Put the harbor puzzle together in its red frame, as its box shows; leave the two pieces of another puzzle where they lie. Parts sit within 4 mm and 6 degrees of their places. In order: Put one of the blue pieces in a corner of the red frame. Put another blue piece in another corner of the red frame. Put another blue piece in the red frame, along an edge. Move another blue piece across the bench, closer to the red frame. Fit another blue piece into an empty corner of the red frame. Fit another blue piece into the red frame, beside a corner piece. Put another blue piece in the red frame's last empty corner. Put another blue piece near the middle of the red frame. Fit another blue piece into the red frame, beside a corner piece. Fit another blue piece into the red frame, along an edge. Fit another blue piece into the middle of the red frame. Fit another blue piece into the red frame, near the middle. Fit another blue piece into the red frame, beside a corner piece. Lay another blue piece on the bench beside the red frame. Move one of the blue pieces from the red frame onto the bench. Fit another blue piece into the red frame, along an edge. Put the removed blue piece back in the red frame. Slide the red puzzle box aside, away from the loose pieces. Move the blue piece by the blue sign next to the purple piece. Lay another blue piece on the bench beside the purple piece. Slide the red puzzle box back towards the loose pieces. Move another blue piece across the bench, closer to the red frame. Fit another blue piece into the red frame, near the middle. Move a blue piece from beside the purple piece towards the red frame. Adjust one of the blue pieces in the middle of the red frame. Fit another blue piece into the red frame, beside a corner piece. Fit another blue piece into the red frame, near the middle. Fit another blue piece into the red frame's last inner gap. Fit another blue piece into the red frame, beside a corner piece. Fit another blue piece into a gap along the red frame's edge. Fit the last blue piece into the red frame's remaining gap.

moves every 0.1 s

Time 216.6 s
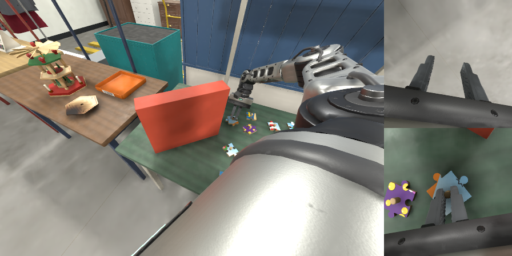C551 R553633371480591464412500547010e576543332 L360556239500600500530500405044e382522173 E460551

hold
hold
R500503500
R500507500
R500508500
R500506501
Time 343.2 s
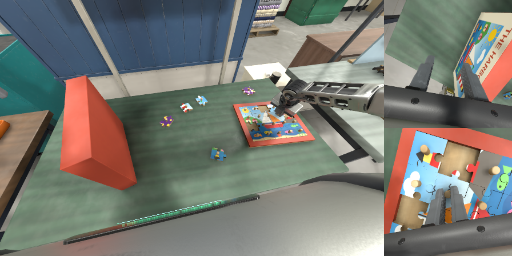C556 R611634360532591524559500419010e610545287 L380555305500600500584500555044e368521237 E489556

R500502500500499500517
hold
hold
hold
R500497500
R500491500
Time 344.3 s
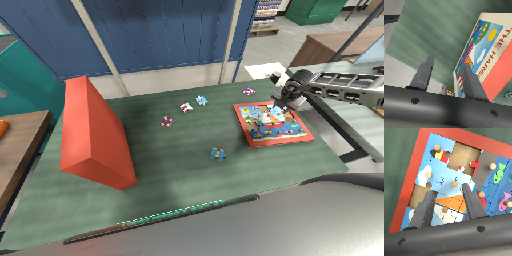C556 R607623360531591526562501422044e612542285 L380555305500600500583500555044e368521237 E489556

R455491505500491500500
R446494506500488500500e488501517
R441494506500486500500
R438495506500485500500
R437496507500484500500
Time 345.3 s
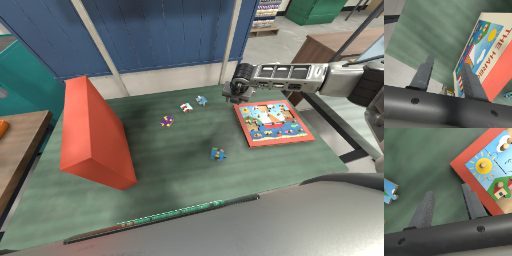C556 R547617366515591538593500463044e592546306 L380555305499600500584500555044e368521237 E489556

R437504507500482500500
R437505507500483500500
R438506506500484500500
R438506506500485500500e454504515
R438506506500487500500
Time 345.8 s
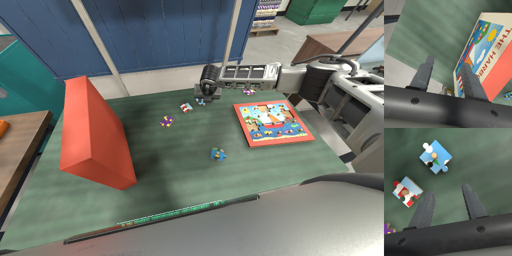C556 R514620370503591541600499494044e570550315 L380555305499600500584500555044e368521237 E489556

R443507506500489501500
R453510504500492501500
R467511503501494500500
R481511502
R492509501500499500500
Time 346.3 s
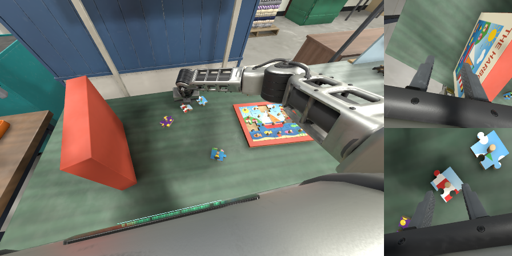C556 R488625372497591541599499510044e551554317 L380556305499600500584500555044e368521237 E489556

hold
R500501500
hold
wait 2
R501503502500500501489
R501508504
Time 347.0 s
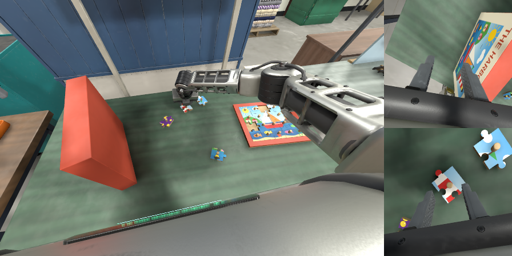C556 R488627373496591541599500510040e550554316 L380556305500600500584500555044e368521237 E489556

R501515507
R500520508
R501518506
R500512504500500500489
hold
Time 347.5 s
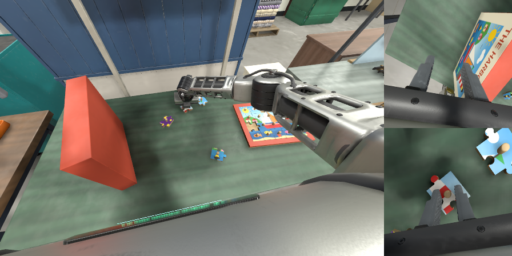C556 R489635376496591541599500510022e545559315 L380556305500600500584500555044e368521237 E489556

R499502500501500500478
R500500500
hold
hold
R500499500
R500494500
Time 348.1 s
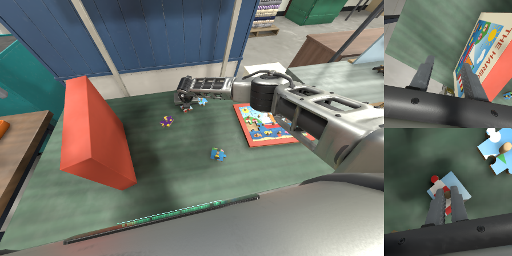C556 R488636376496591541599500510010e545559315 L380556305500600500584500555044e368521237 E489556

R501487500
R503477500
R506470499499501500500
R515470499499502500500
R525475498500502500500
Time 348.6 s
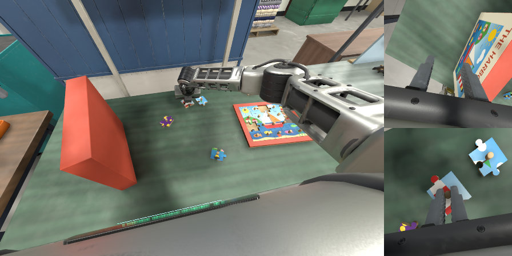C556 R491624376496591541600500509010e552553317 L380556305500600500584500555044e368521237 E489556

R535483496500503500500
R542490496500503500500
R552495495499504500500e546491492
R559495494500505500500e549491488
R562495493500506500500e549490484
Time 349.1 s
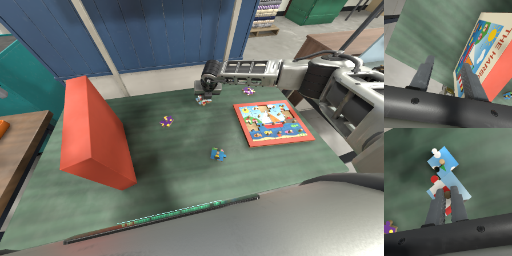C556 R516618373499591541600500502010e575548314 L380556305500600500584500555044e368521237 E489556

R563496493500507500500
R563496494499507500500
R562498494499507500500
R562499494500507500500
R563500493500507500500
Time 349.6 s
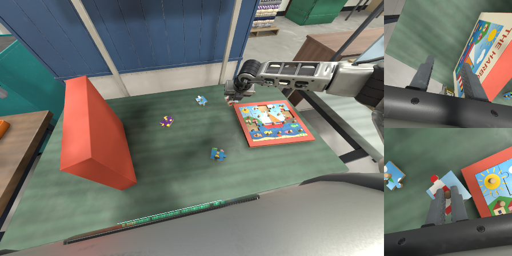C556 R549616369504591541599501489010e598544301 L380556305500600500584500555044e368521237 E489556

R563500493500507500500
R563501493500507500500e527490472
R563503494500507499500e522489475
R563504494500506499500
R562505493500506500500
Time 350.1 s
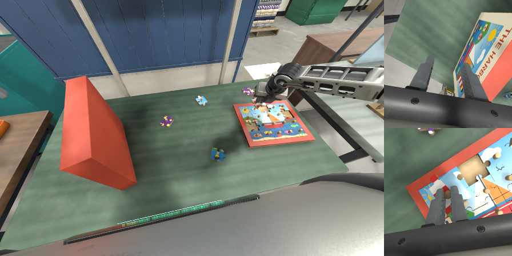C556 R579617366509591540598500478010e612539287 L380556305500600500584500555044e368521237 E489556

R563506493500506500500
R562506494500506500500
R561506494500505500500
R554508495500504500500
R545511495500503499500
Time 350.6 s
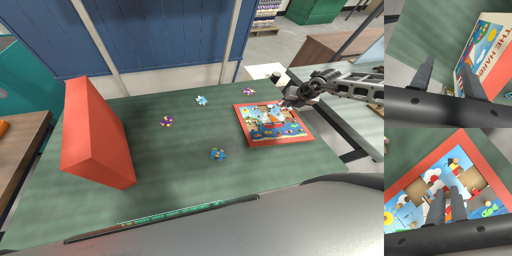C556 R612620363512591539595501468010e617538277 L380556305500600500584500555044e368521237 E489556

R531517497500502499500
R519522498
R508520499
R502514500
R499508500
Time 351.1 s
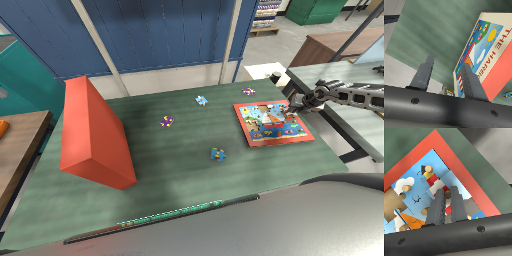C556 R624630361514591539594500466010e616541279 L380556305500600500583500555044e368521237 E489556

hold
R500501500
hold
hold
hold
R499501500500501500500
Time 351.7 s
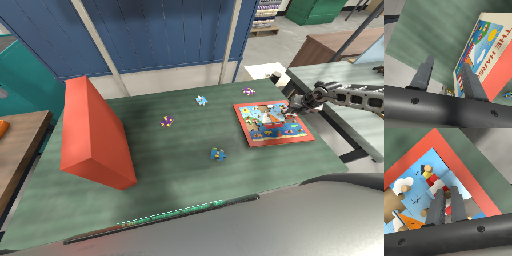C556 R624631361514591539594500466010e616542279 L380556305500600500584500555044e368521237 E489556

R499502499
R499502499500501500500
hold
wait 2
R500501500
hold
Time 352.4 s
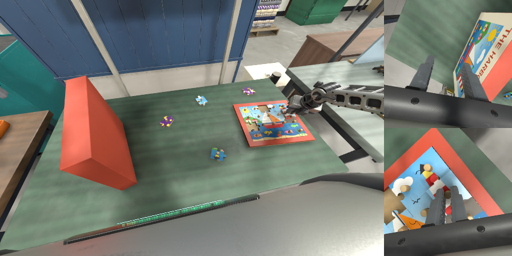C556 R624631361514591539594500465010e616542280 L380556305500600500584500555044e368521237 E489556

R500502500
R500502500
hold
R501501500
hold
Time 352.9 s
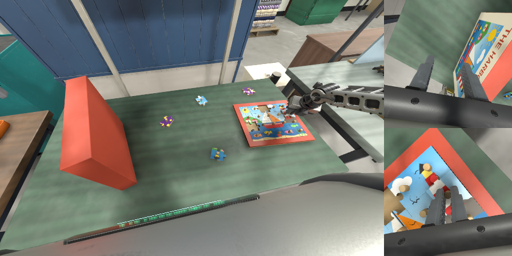C556 R624632361514591539594500465010e615542280 L380556305500600500584500555044e368521237 E489556

hold
hold
R500501500
R500503500
R500504500
R500504500
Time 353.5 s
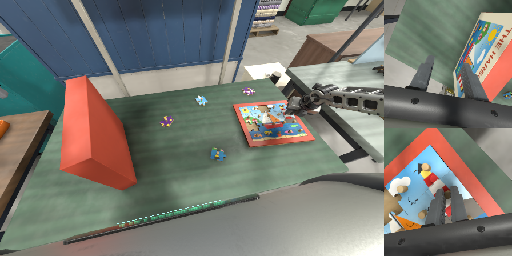C556 R624633361514591539594500465010e615543280 L380556305500600500584500555044e368521237 E489556

hold
R500501500
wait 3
R500501500500499500500
hold
hold
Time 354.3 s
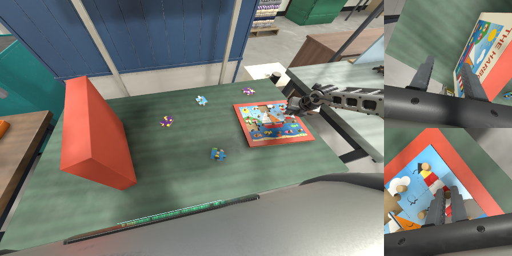C556 R624634361514591539594500466010e615543280 L380556305500600500584500555044e368521237 E489556

R500501500500500500517
hold
hold
hold
hold
R500494500
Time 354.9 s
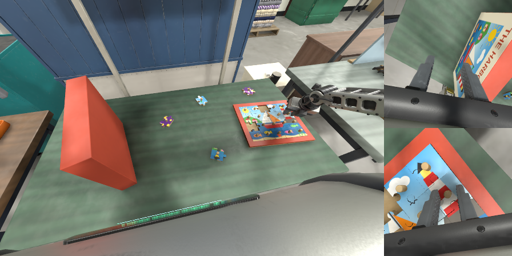C556 R624634361514591539594500466027e615543280 L380556305500600500584500555044e368521237 E489556

R500487500500500500517
R496477501
R489471503
R480475505
R470483508500499500500
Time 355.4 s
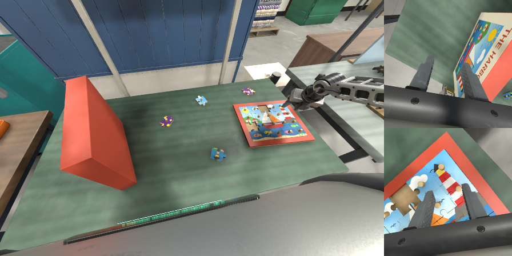C556 R618622363514591539594500466044e617539277 L380556305500600500584500555044e368521237 E489556

R457489511500498500500
R446492513500497500500e491500517
R439493514500497500500e487501523
R437494515500497500500e483502527
R436496515499497500500e480507527
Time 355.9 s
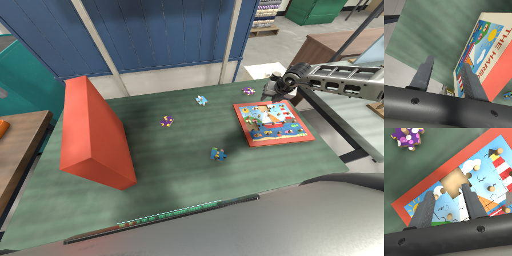C556 R591618369512591539595500470044e612539287 L380555305499600500584500555044e368521237 E489556

R436496515500497500500e477507528
R436498514500496500500e472507531
R436499515500496500500e468506531
R437501515500496500500
R437503515500497501500
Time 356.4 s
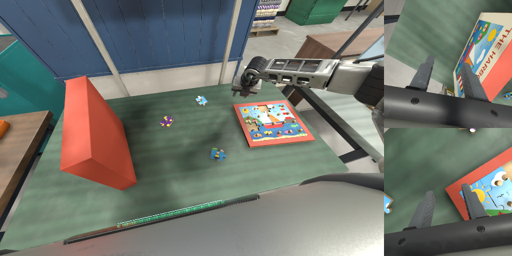C556 R554618378509591540597500477044e596544303 L380556305499600500584500555044e368521237 E489556

R436505515500497501500
R436506515500497500500
R437506515500497500500
R439507514500497500500
R446509512
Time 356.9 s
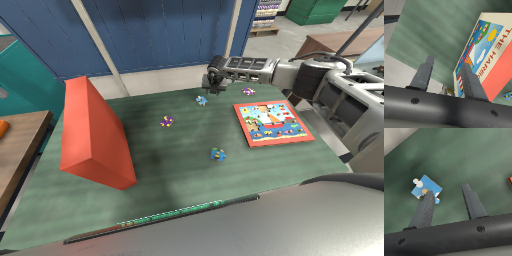C556 R521621386507592540598500482044e569549315 L380556305499600500583500555044e368521237 E489556

R455511510501498500500
R472512506
R486511503
R496507501500500500500
hold
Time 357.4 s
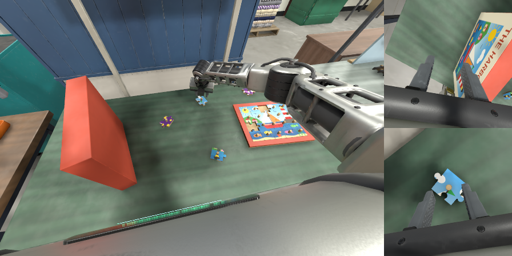C556 R510626388507591540599500483044e554553317 L380556305499600500584500555044e368521237 E489556

hold
hold
R500504501500500500489
R500510503
R500517504
R501520505
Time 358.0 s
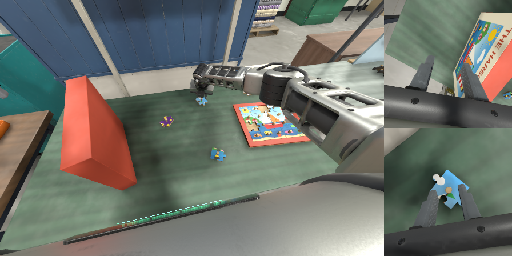C556 R510630389507591540599500483033e551555316 L380556305500600500584500555044e368521237 E489556

R501518504
R500513503501500500489
R500506502
R500502501500500500478
hold
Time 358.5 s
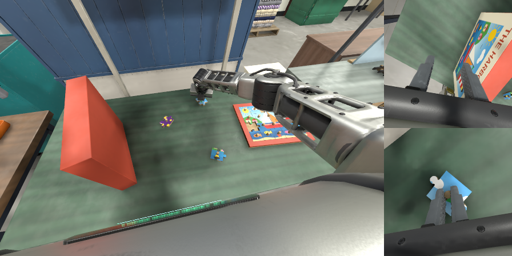C556 R510636391507591540599500483010e547558315 L380556305500600500584500555044e368521237 E489556

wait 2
R500499500
R500494500
R501486500
R503476499500498500500
R507469498500495500500
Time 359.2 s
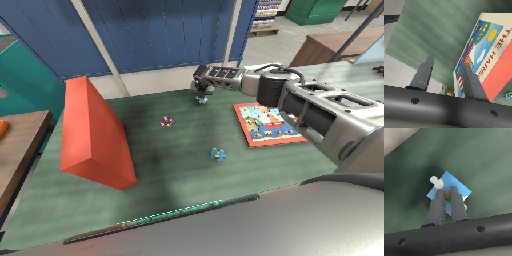C556 R511632390507591541599500484010e551556316 L380556305500600500584500555044e368521237 E489556

R516469497500492500500e536480504
R526474495499489500500e543481500
R537482492499486500500e551485493
R545489490500483500500
R554492488500479500500
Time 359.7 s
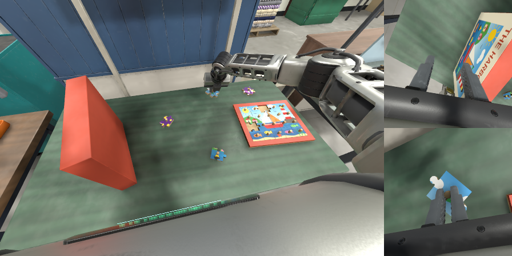C556 R524618388499591541600500503010e575547314 L380555305500600500584500555044e368521237 E489556

R559494486499475500500
R562496486499473500500
R563498486500472500500
R563500486500471500500
R563503486500472500500
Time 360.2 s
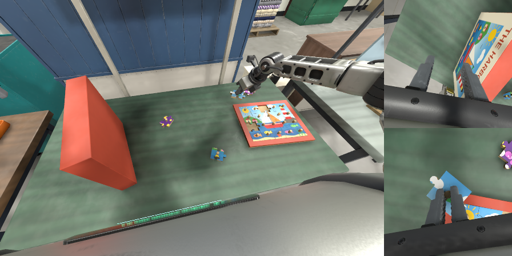C556 R555616380480591536588500548010e601544299 L380555305500600500584500555044e368521237 E489556

R563506486500473500500
R561509486500475500500
R555511488500479500500
R547513489500484499500
R533519492501489499500
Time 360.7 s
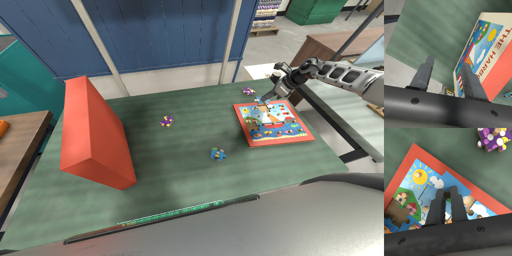C556 R587620373467591524560501580010e607546292 L380555305500600500584500555044e368521237 E489556

R520524495501493500500
R509522498500497500500
R503516500
R500508501
R499503500
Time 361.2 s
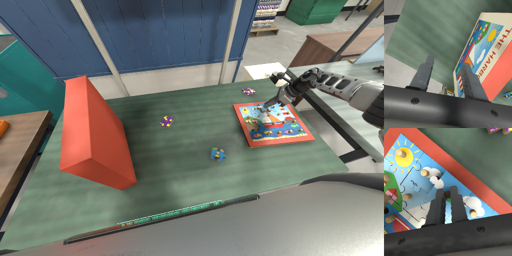C556 R595630371465591522553500585010e603552294 L380555305500600500583500555044e368521237 E489556

hold
R500500500
hold
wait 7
R500501500
R500502500
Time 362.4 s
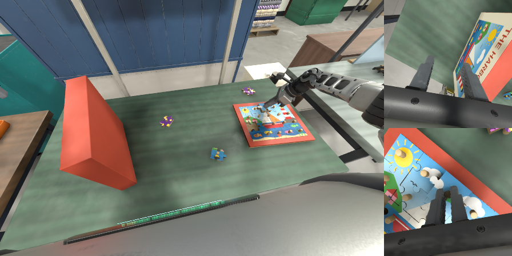C556 R595630371465591522553500585010e603552294 L380555305500600500584500555044e368521237 E489556

R500502500
R500501500
hold
hold
R500501500
R500503500
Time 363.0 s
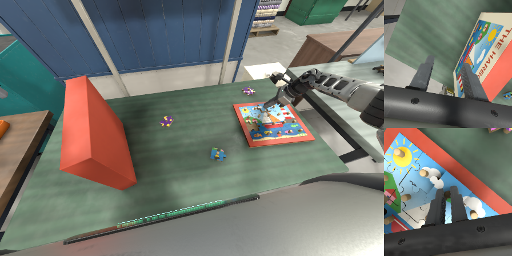C556 R595631371465591522553500585010e603552294 L380555305500600500584500555044e368521237 E489556

R500503500
R500502500
R500502500
hold
R500501500
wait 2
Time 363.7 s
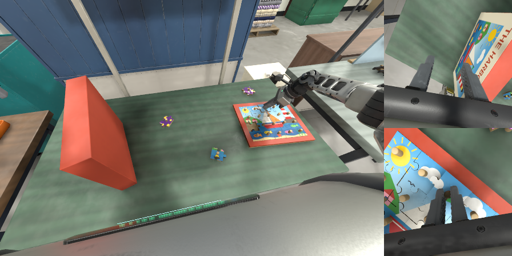C556 R595632371465591522553500585010e602553294 L380555305500600500584500555044e368521237 E489556

R500502499
R500504499500499500500
R500504500
R500504500
hold
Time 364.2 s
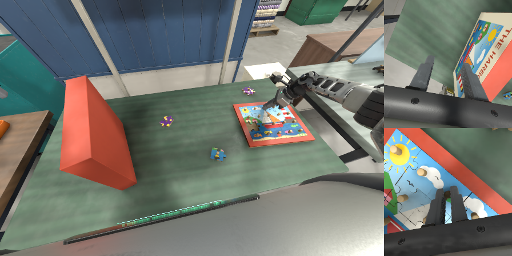C556 R595634371465591522552500585010e601554295 L380555305500600500584500555044e368521237 E489556

hold
hold
R500501500500500500517
hold
hold
hold
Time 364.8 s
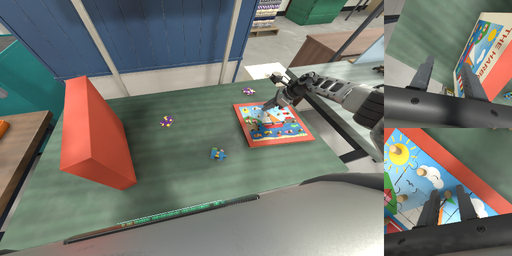C556 R595634371465591522552500585027e601554295 L380555305500600500584500555044e368521237 E489556

R500497500
R500492500
R499483498500499499517
R495475495500496499500
R490473491500492499500
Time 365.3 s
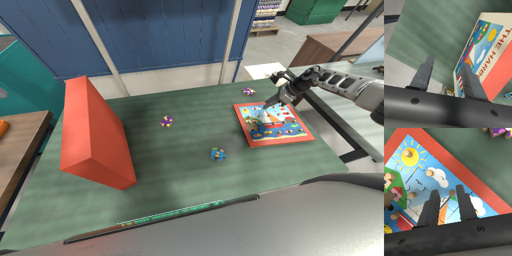C556 R593626370465591521549499587027e605550292 L380555305500600500583500555044e368521237 E489556

R483477485499488499500
R475484477499483499500
R466489469499476498500
R459492463499469497500e508488492
R455493459499464496500
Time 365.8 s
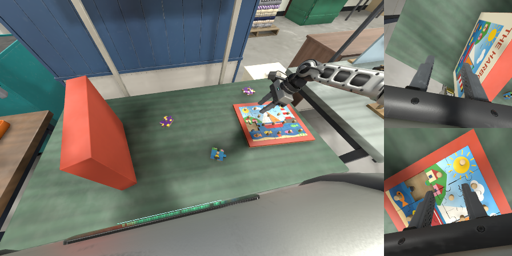C556 R577619355464593504509499600044e611543287 L380555305500600500584500555044e368521237 E489556

R454495458499461496500
R454497458500458496500
R454499457501457496500
R454501457502457496500
R455503458502458496500
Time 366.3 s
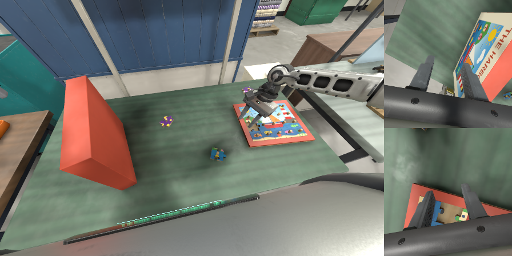C556 R552618332478596483437499577044e610543289 L380555305499600500584500555044e368521237 E489556

R455505459502459497500
R455507459502462498500
R455508459503466498500e477509522
R459509463503472499500
R465511470502479500500
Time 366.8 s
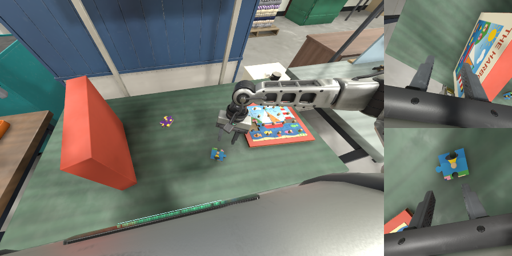C556 R531621313494598480404500529044e599548299 L380556305499600500584500555044e368521237 E489556

R476513477501487500500
R487512488500493500500
R494509495
hold
R500501500
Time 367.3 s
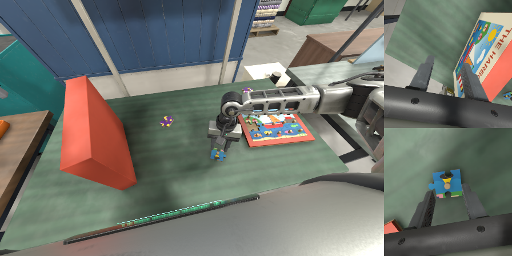C556 R524627307497598479401500516044e593552303 L380556305500600500584500555044e368521237 E489556

hold
hold
R500504499500500500489
R501509499
R501516498
R500521497
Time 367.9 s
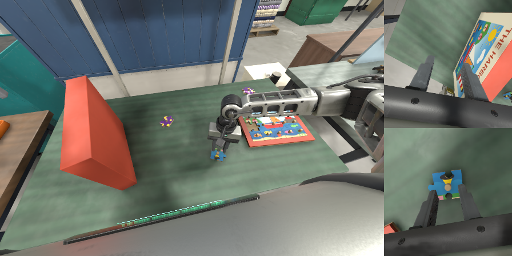C556 R524629306497598479401500517033e593554302 L380556305500600500584500555044e368521237 E489556

R500519497
R500513498501500500489
hold
R500501500500500500478
hold
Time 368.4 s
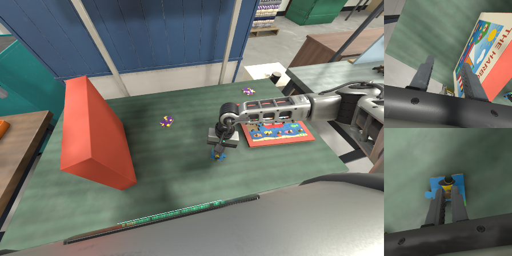C556 R524636305497598480401500516011e592557302 L380556305500600500583500555044e368521237 E489556

hold
hold
R500499500
R500494500
R501487500
R502476502500499500500
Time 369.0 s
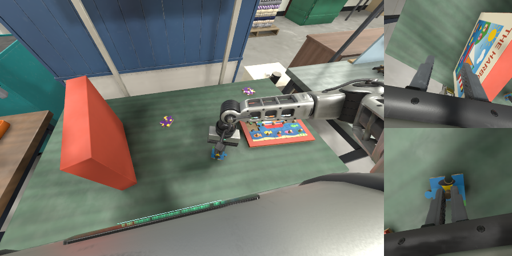C556 R524632305497598480401500516010e592555302 L380556305500600500584500555044e368521237 E489556

R505469504500498500500
R513469509500496500500
R521474515500495500500
R530482522500493500500
R537489528500492500500
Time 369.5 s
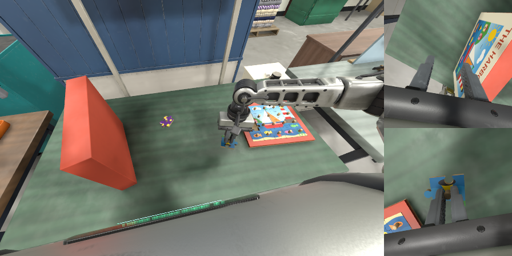C556 R533619312498598480400500509010e600547299 L380556305500600500584500555044e368521237 E489556

R544494533499490500500
R549497537500489500500
R552501538500488500500
R552504538500488499500
R546508534500490499500e501496500
